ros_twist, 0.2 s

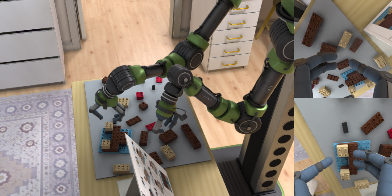R 689 61 84, 0 0 -100, -97 24 0, 43, tips 0 -31 130, 12 29 131, -12 29 131. L 484 200 127, 1 0 -100, 77 63 0, 23, tips 0 21 129, 12 -20 130, -12 -19 130. Base. Camera 733 1135 1200, -14 -72 -68, -98 19 0

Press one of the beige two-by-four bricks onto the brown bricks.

right_twist: {linear: {x: -0.001, y: 0.004, z: 0.003}, angular: {x: 0.00, y: 0.00, z: 0.00}}
right_gripper: {position: 0.051}
right_thumb: {thumb_x: 0.000, thumb_y: 0.000, thumb_z: 0.000}
right_index: {index_x: 0.000, index_y: 0.000, index_z: 0.000}
right_middle: {middle_x: 0.000, middle_y: 0.000, middle_z: 0.000}
left_twist: {linear: {x: -0.001, y: 0.003, z: 0.003}, angular: {x: 0.00, y: 0.00, z: 0.00}}
left_gripper: {position: 0.023}
left_thumb: {thumb_x: 0.000, thumb_y: 0.000, thumb_z: 0.000}
left_index: {index_x: 0.000, index_y: 0.000, index_z: 0.000}
left_middle: {middle_x: 0.000, middle_y: 0.000, middle_z: 0.000}
cmd_vel: {linear: {x: 0.000, y: 0.000}, angular: {z: 0.00}}
